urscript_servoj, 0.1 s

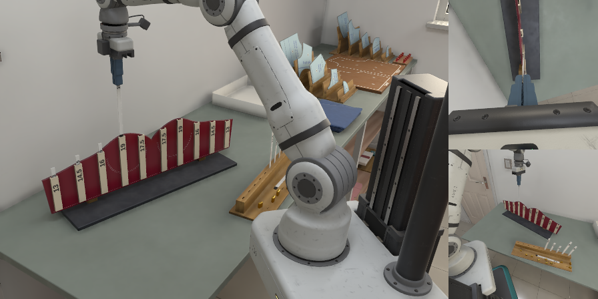R joints 54 34 67 0 78 -81, 431 -507 374, 1 -1 -100, -45 89 -1, 1. Torso joints 532. Base. Camera 461 682 768, -25 -85 -46, -97 26 4
servoj([0.9410, 0.5955, 1.1713, 0.0051, 1.3647, -1.4125])
rq_move(253)
set_torso([0.532])
set_base([0.000, 0.000, 0.0000])

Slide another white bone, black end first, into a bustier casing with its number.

servoj([0.9419, 0.5975, 1.1759, 0.0078, 1.3599, -1.4144])
rq_move(255)
